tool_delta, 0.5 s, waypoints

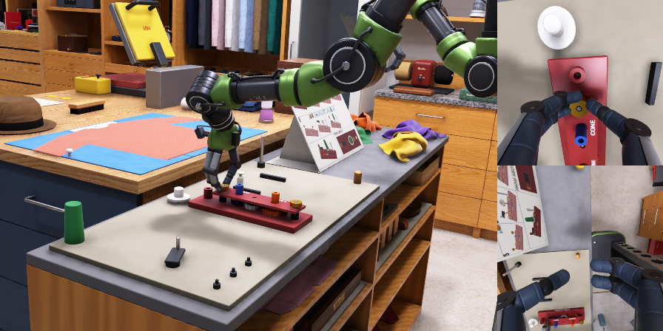R 383 157 1630, 4 100 -3, 88 -5 -47, 25, tips 0 -22 129, 12 21 131, -12 21 131. L -47 409 1298, -2 100 -2, 63 3 77, 11, tips 0 16 143, 12 -6 142, -12 -18 146. Base. Camera 480, 1 27 96, 100 -5 0

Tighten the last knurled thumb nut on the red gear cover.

R501501500500500500501t500500500i500500500m500499500 L495504499498502621489t500481492i500503500m500520493 B500500500
